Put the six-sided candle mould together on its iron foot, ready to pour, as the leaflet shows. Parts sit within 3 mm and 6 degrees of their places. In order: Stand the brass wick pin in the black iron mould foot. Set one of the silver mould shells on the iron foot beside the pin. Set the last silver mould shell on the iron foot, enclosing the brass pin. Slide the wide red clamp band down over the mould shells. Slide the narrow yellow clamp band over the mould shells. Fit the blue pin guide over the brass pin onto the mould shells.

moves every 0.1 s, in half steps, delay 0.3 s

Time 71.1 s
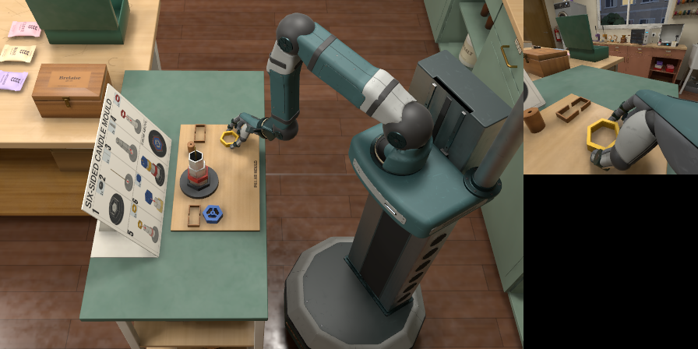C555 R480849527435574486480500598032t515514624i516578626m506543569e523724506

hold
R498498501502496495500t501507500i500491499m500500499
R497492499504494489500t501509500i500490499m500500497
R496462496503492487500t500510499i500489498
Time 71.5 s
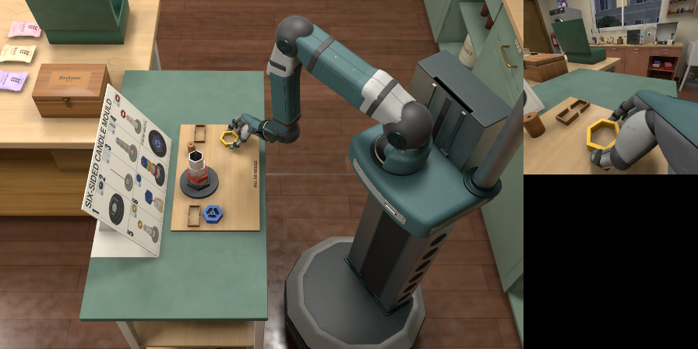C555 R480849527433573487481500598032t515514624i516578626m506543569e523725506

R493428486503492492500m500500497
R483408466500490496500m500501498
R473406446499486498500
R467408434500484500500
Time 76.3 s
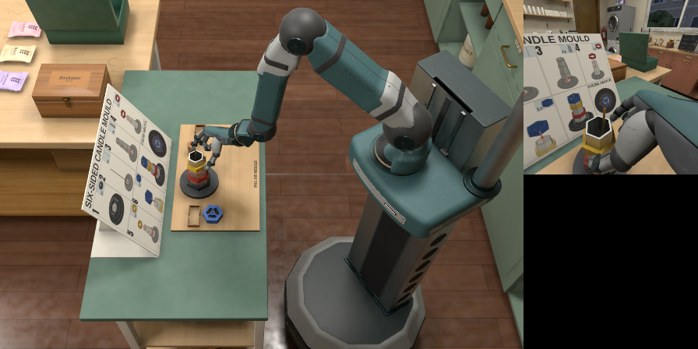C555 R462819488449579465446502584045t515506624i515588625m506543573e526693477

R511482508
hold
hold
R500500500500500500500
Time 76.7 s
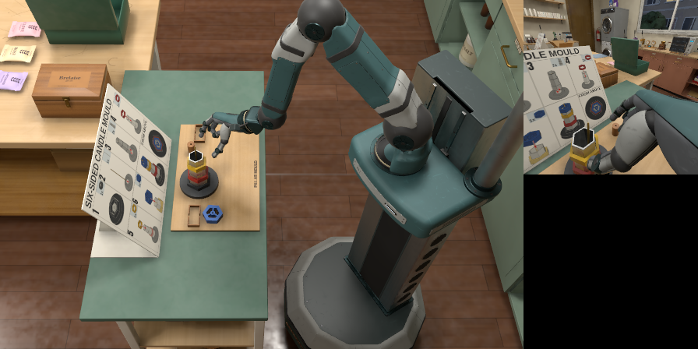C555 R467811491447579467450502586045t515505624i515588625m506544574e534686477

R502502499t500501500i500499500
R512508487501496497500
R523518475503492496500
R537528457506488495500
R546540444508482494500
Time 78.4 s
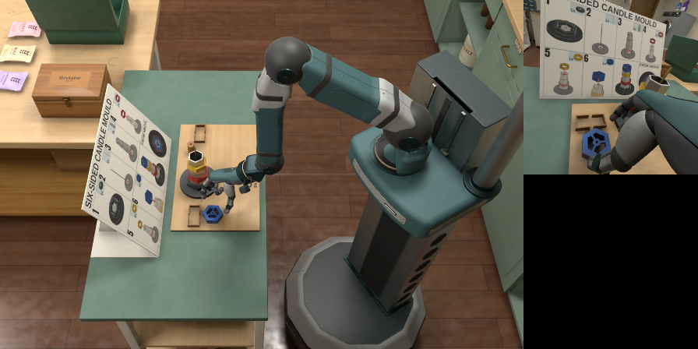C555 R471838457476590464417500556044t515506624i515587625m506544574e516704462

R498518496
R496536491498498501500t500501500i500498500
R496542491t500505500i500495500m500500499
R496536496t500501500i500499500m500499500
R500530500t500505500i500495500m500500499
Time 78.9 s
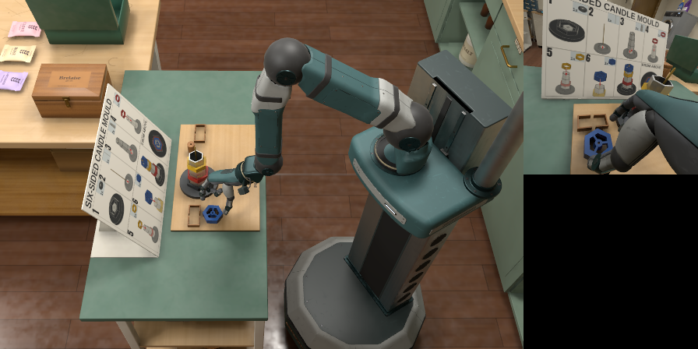C555 R471840457476590464417500556044t515506624i515587625m506544574e514707462

R500526500t500500501i500501500m500500501
R500518500t500500501
Rt500499500
hold
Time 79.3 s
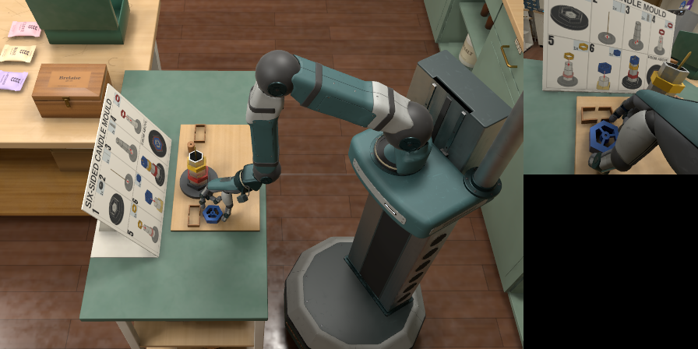C555 R471847456476590463417500555039t515510624i515583625m506544573e511714462

Rt500502499i500495500
Rt500504500
Rt500505500i500495500
Rt500504500i500495500
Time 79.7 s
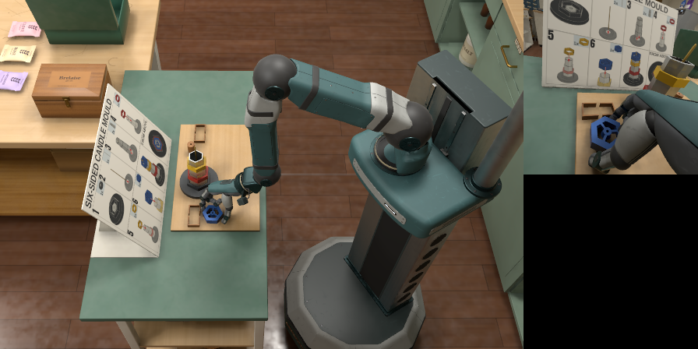C555 R470849456476590463417500555040t515509625i515585625m506544574e511715462

Rt500503500i500495500
Rt500503500i501500500
Ri500497500m500500499
Rm500500497
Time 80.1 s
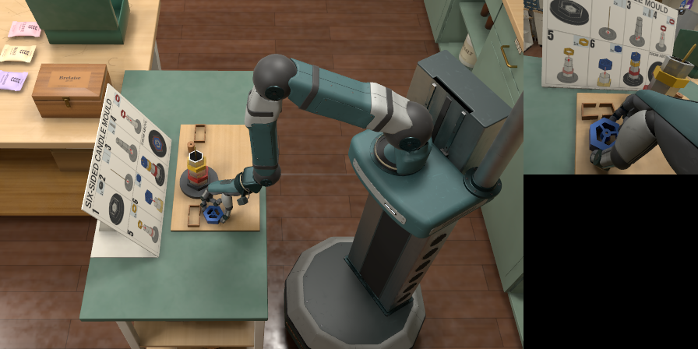C555 R470849456476590463417500555032t515514624i515578625m506544574e511715462

Rt500503500i500495500
R501500502497504504500t501504500m500500497
R503500501494508505500i501495500m500500497
R503502501488512508500m500500497
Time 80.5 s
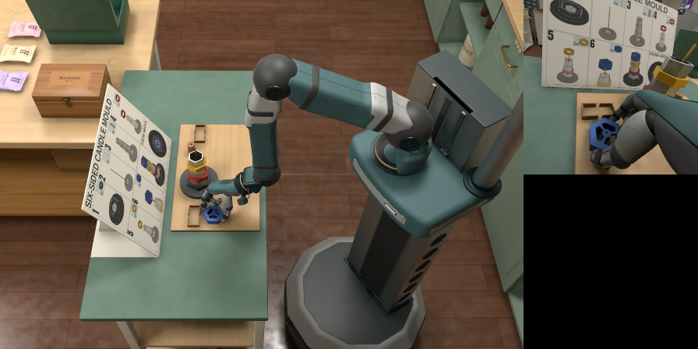C555 R470849456476590463417500555032t515514625i515578625m506544572e511715462

R503504501484516513500
R505504502480520514500
R505504502479520517500
R505504502480518519500
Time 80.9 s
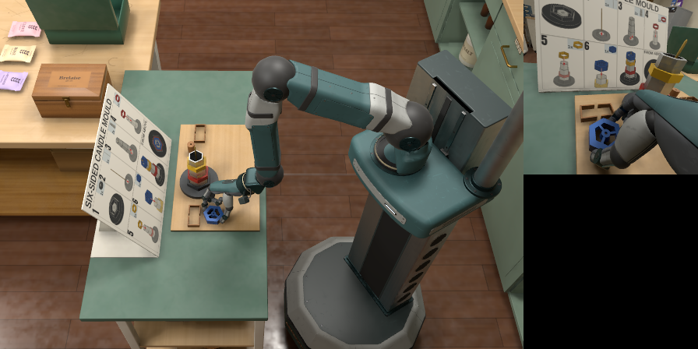C555 R470849456468585459421500562032t515514625i515578626m506544569e509718462

R505504502480516519500
R505504502480514519500
R504504503484512517500
R503504501488508513500
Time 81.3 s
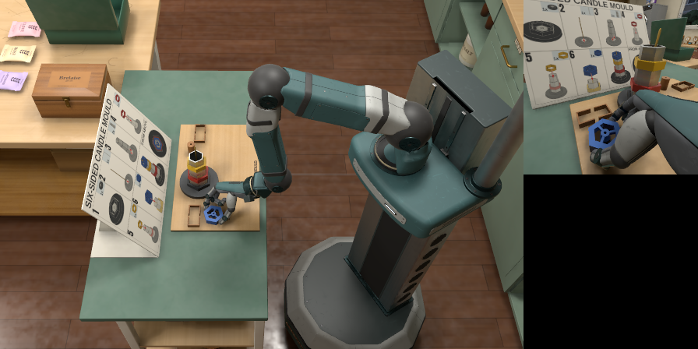C555 R471849456452574453430500571032t516514625i515578626m506544569e507725463

R501502502491506509500
hold
hold
R500500500
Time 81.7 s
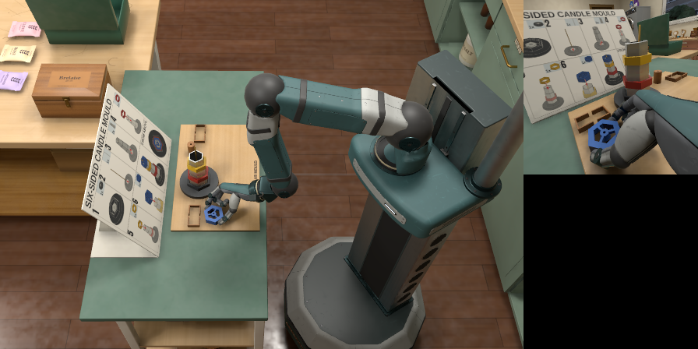C555 R471849456442564450435500576032t516514625i515577626m506544569e506731463

hold
Rt500506499i500494499
R500498500504498496500t500510499i500491499m500500498
R497492499507494492500m500500497
R496464502507494492500t500511499i501490499
R496432506506498495500m500500497
R495406516503502496500
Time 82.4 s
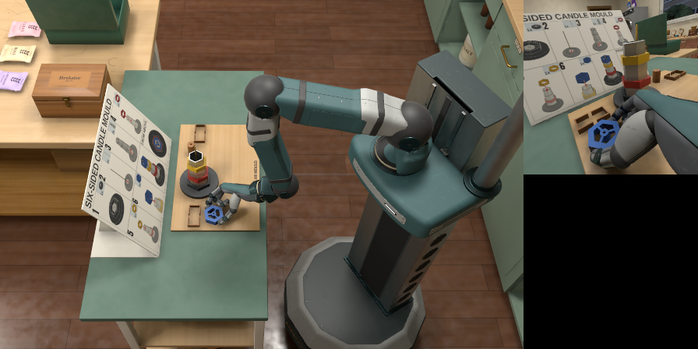C555 R471849456443566450434500575031t515514625i515577626m506544568e506729463

R490398525502506499500
R486396530500506500500m500501498
R485396532500508500500
R485396537500508500500
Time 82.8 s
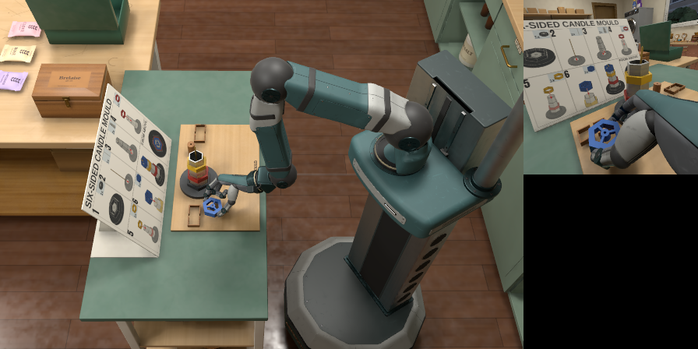C555 R470835458446569452434500575031t515515625i515577626m506544564e513710464

R483400542500510500500
R477414556500512500500
R471434572500516500500
R465462587500518500500
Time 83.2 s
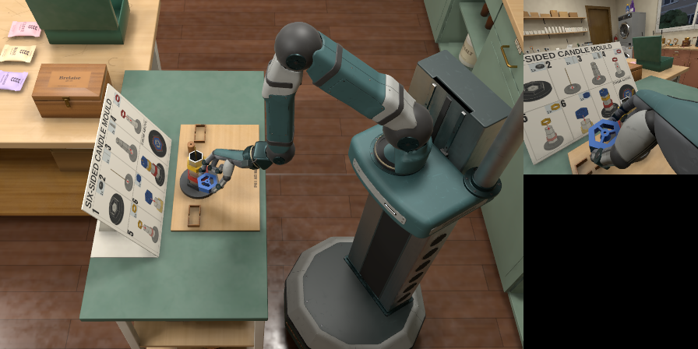C555 R467813466443569456438500579031t515515625i515577626m506545563e528689467

R464488589500518500500
R473512567500512500500
R486528538502506499500
R496522515
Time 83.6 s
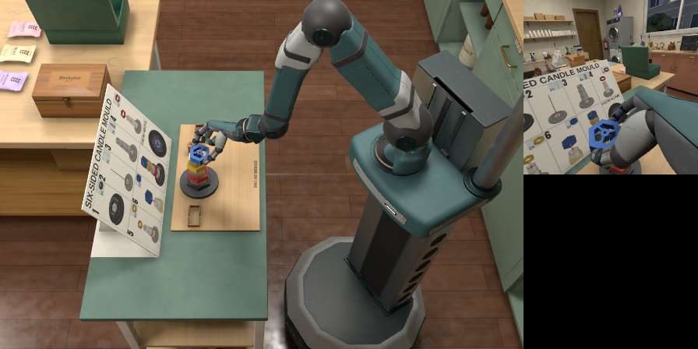C555 R461802481439569462448501585031t515515625i515577626m506545562e535684472

hold
R502500504
hold
hold
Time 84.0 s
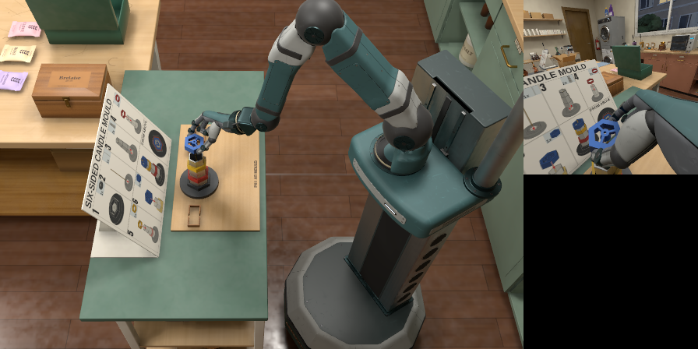C555 R458806488438570465451500587031t515515625i515577626m506545562e532687475

hold
R500504500497502499500
R501510502496502496500
R498516501
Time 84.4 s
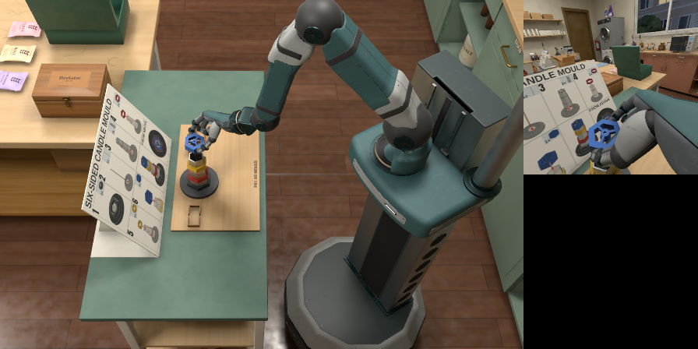C555 R458806488438570465451500587031t515515625i515577626m506545562e532687475

R500520500
R501522497499500498500
R501520493
R501518488500498500500
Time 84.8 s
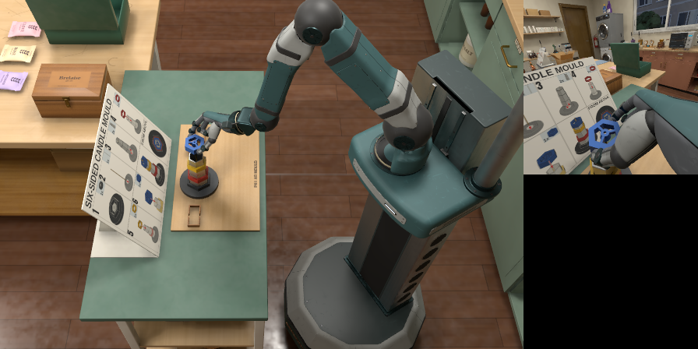C555 R458808488439570464452503588031t515515625i515577626m506545562e530689475

R502516486500496500500
R501516488
R501516493
R500518496
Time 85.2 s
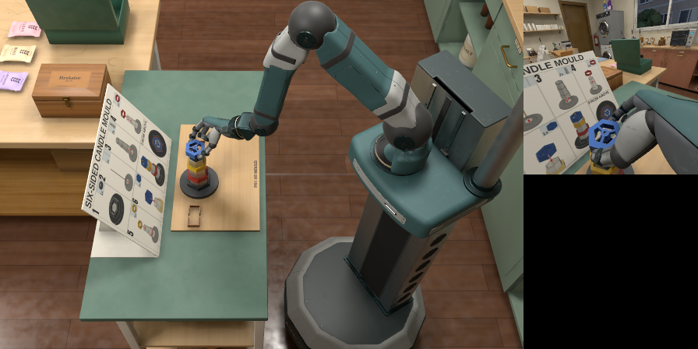C555 R458812487439570463451503587031t515515625i515577626m506545562e528692475

R499518498t502510499
R500512500
hold
hold
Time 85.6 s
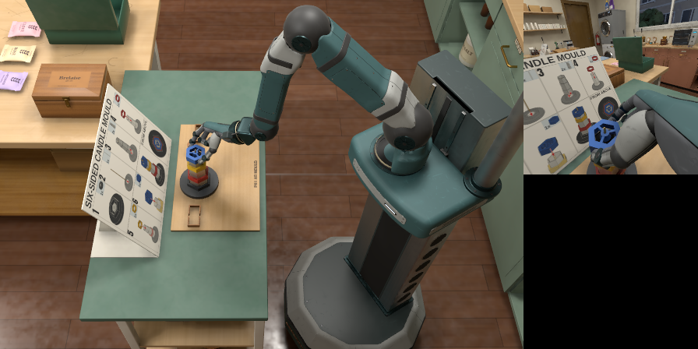C555 R458816485440571463450504587031t515515625i515577626m506545562e525695476

hold
Rt500508499i500493499
Rt500503500i500498500
Rt500499500i500501500
Rt500497500i500503500
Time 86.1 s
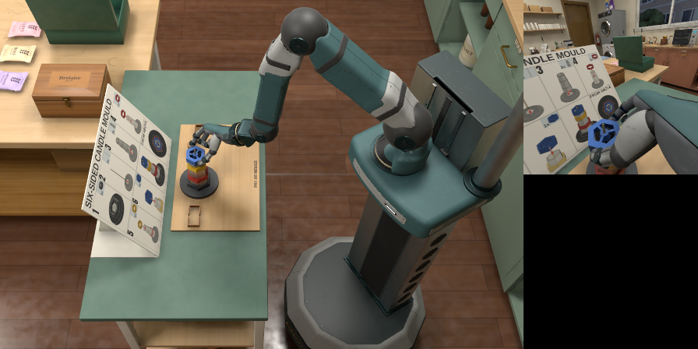C555 R458816485440571463450503587031t516514625i515577626m506545562e525695476

Rt500495500i500505500
Rt500495500i500506500m500499505
Rt499498500i500504500m500499506
Rm500500506
R503496501t499494500i500507500m500500506
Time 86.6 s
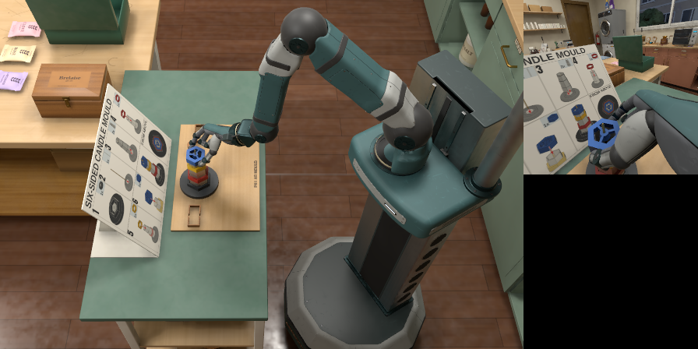C555 R458817485440571463450504587037t516511625i515581626m506545563e525695476

R513482507500502500500t500483500i500517500m500500506
R525466514500504500500
R538446521500506500500t500490499i500509499
R546434529500508500500
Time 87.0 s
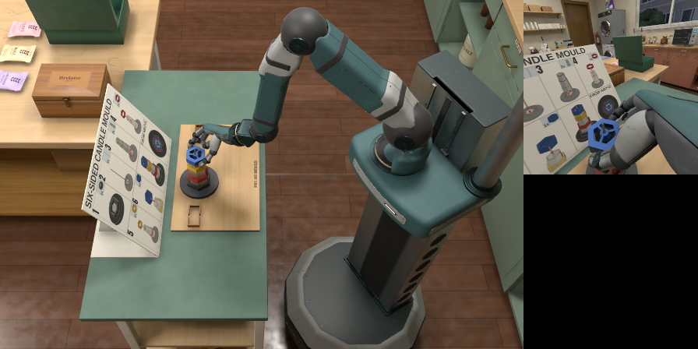C555 R459816485440571463451504587045t515506625i515588626m506544571e526694476

R548430529500510500500
R548432529500510500500
R538446523500508500500
R527462518500506500500
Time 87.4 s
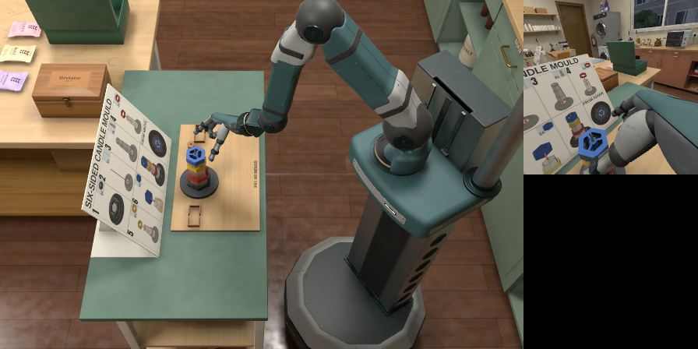C555 R467805490438571466455503589064t515493624i515600625m506544574e538682476

R512480510
hold
hold
hold
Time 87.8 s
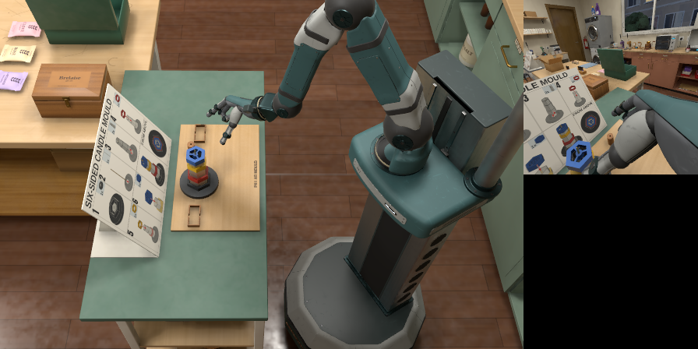C555 R474794495436570470460503592065t515493624i515601625m506544574e548675474

hold
hold
hold
hold
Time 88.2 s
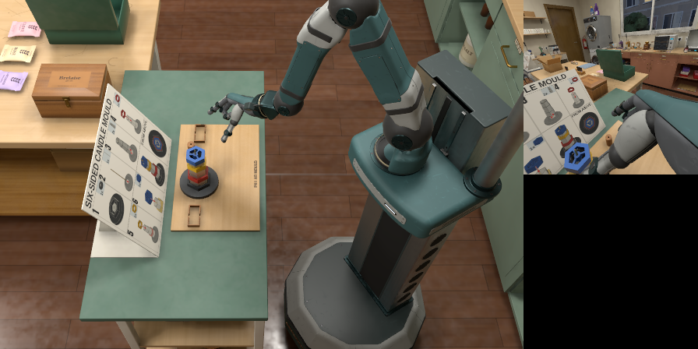C555 R474794495436571470460503592065t515493624i515601625m506544574e548675474

hold
hold
hold
hold
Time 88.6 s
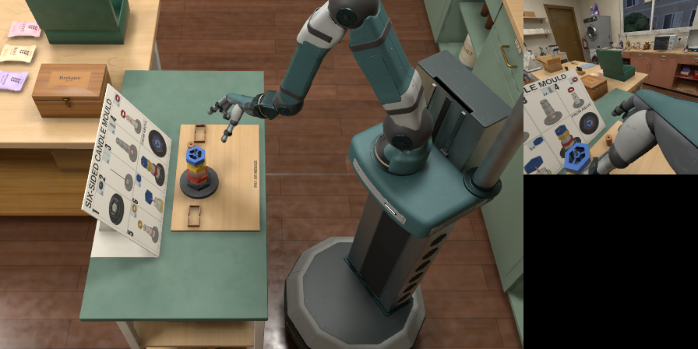C555 R474794495436571470460503592065t515493624i515601625m506544574e548675474

done
